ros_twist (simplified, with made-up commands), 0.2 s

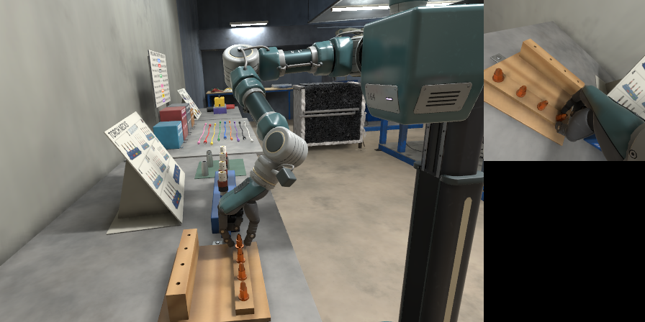R 450 110 835, 0 0 -100, 100 -2 0, 9, tips 15 30 124, 15 64 125, 6 44 74, -10 40 66, -22 39 59. Base. Camera 471 667 1180, -6 -96 -29, -100 8 -5

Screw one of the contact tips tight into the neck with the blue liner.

twist: {linear: {x: 0.000, y: 0.000, z: 0.000}, angular: {x: 0.00, y: 0.00, z: 0.00}}
gripper: {position: 0.001}
thumb: {thumb_x: 0.000, thumb_y: 0.007, thumb_z: 0.000}
index: {index_x: 0.000, index_y: 0.000, index_z: 0.000}
middle: {middle_x: 0.000, middle_y: 0.000, middle_z: 0.000}
ring: {ring_x: 0.000, ring_y: 0.000, ring_z: 0.000}
little: {little_x: 0.000, little_y: 0.000, little_z: 0.000}
cmd_vel: {linear: {x: 0.000, y: 0.000}, angular: {z: 0.00}}
